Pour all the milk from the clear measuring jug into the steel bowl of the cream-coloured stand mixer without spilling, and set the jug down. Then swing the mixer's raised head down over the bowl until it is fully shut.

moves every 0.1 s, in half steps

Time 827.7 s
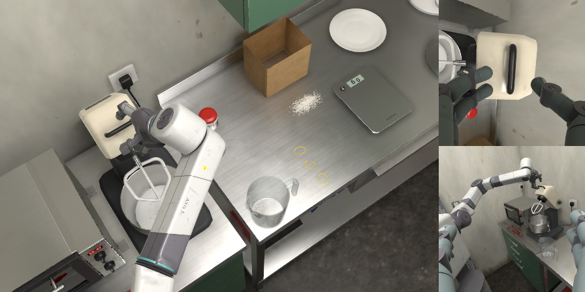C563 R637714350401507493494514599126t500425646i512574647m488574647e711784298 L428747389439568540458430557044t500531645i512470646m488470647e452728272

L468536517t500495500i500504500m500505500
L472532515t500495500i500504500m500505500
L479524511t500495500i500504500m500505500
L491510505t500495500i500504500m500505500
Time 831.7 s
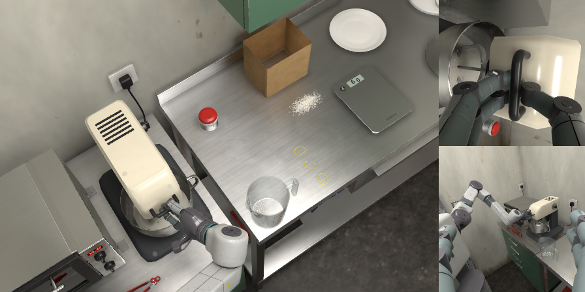C563 R637714350401507493494514599126t500425646i512574647m488574647e711784298 L442809364427543554473410535000t500507644i512502644m488504642e451730261

Le490540490
Le490538490
Le492536489
Le494538492
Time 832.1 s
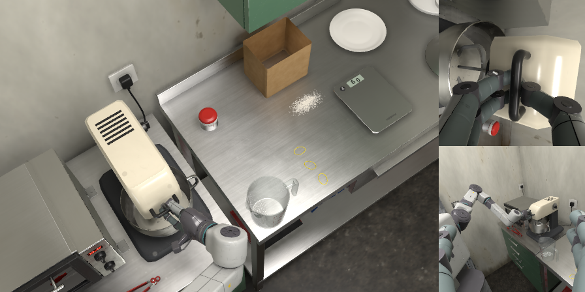C563 R637714350401507493494514599126t500425646i512574647m488574647e711784298 L442809364428543554473410535000t500507644i512502644m488504642e449736257

Le493536488
Le494536489
Le495534491
Lm500514491e495534491
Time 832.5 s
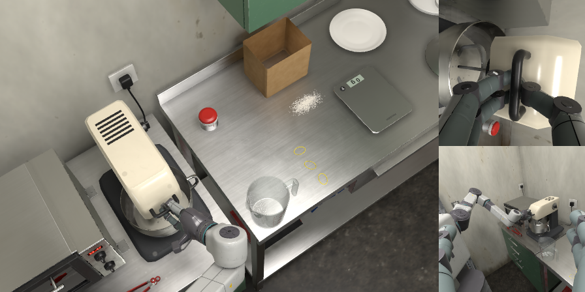C563 R637714350401507493494514599126t500425646i512574647m488574647e711784298 L442809364428543554473411536000t500507644i512502644m488504642e448743254

Le496532493
Le497530495
Le497528495
Le498532492
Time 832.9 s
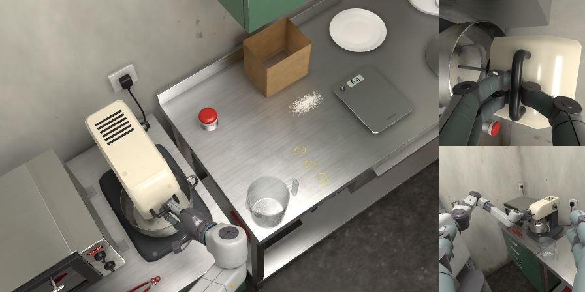C563 R637714350401507493494514599126t500425646i512574647m488574647e711784298 L442809364428543554473411535000t500507644i512502644m488504642e448749251

Le499532494
Lt500476486i500514491m500511493e502536495
L510504490t500490495i500505497m500504497
L510502490t500501500i500499500m500499500
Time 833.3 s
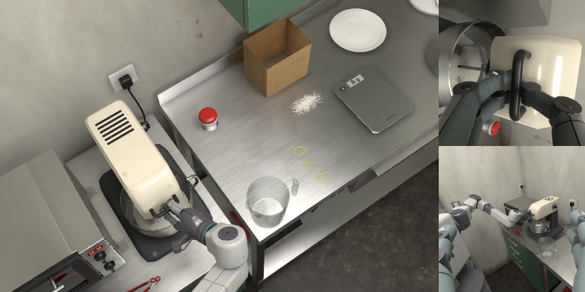C563 R637715350401507493494514599126t500425646i512574647m488574647e711784298 L442809364428543554473411535000t500508644i512502644m488504642e448755249

L511498492i500498500
L508494494t500499499i500498500m500498500
L506492494t500499499i500498500m500497500
L506490494t500501498i500493500m500492501
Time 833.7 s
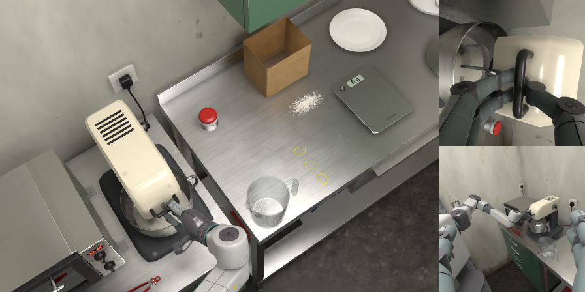C563 R637714350401507493494514599126t500425646i512574647m488574647e711784298 L443810363428544553472411536000t500514646i512499644m488502642e448755249

Lt500509499i500482501m500483503
L504488495t500516499i500474501m500477504
L514482488500500500500t500523498i500474501m500475503
L525474478t500521500i500479501m500476502
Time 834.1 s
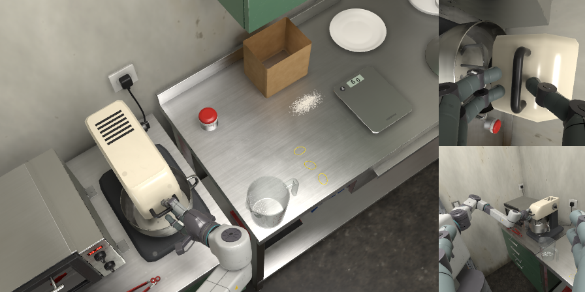C563 R638714350401507493494514599126t500425646i512574647m488574647e711784298 L445808362428544554473411536032t500529645i512477646m488481646e448755248

L530458466t500513501i500486501m500482501e503500471
L529442457t500504501m500488500e508504460
L521432459t500499501
L510442463498500501500i500498500e509506457
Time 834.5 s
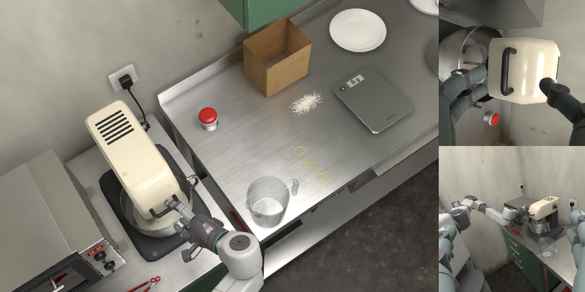C563 R637715350401507493494514599126t500425646i512574647m488574647e711784298 L450799355428544554472411536060t500540645i512463647m488463647e449754240

L504456478e508510473
L502480490
hold
hold
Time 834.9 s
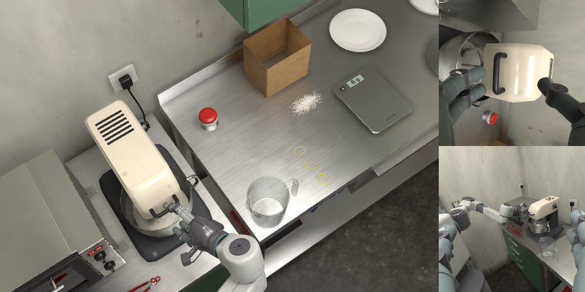C563 R637714350401507493494514599126t500425646i512574647m488574647e711784298 L450793352428544553473411537059t500539646i512463647m488462646e450756236

hold
hold
hold
hold
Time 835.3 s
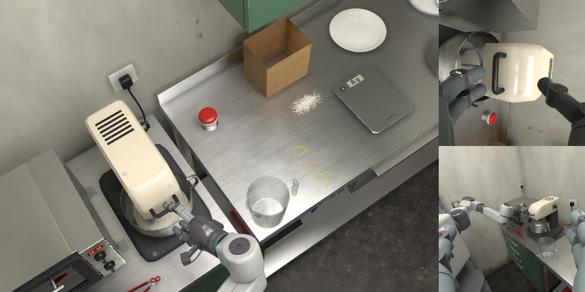C563 R637714350401507493494514599126t500425646i512574647m488574647e711784298 L450793352428544553473411537059t500539646i512462647m488462646e450756236

hold
hold
hold
hold
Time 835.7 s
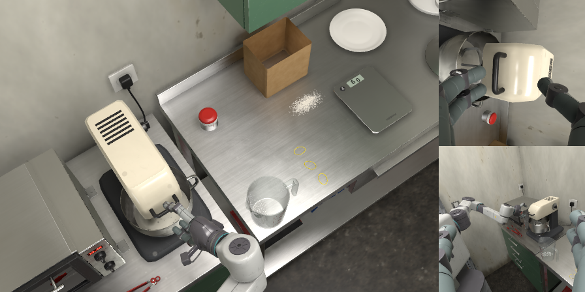C563 R637714350401507493494514599126t500425646i512574647m488574647e711784298 L450793352428544553473411537059t500539646i512462647m488462646e450756236

hold
hold
hold
hold
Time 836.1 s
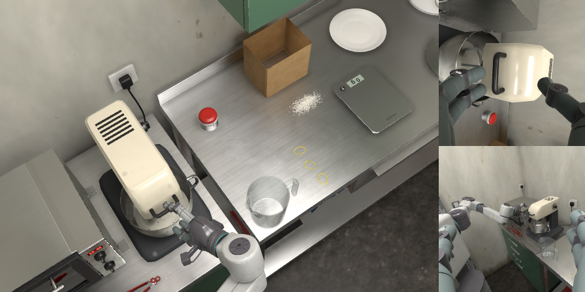C563 R637714350401507493494514599126t500425646i512574647m488574647e711784298 L450793352428544553473411537059t500539646i512462647m488462646e450756236

hold
hold
hold
hold
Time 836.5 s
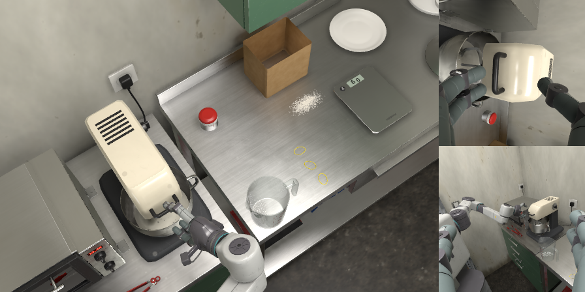C563 R637714350401507493494514599126t500425646i512574647m488574647e711784298 L450793352428544553473411537059t500539646i512462647m488462646e450756236

done
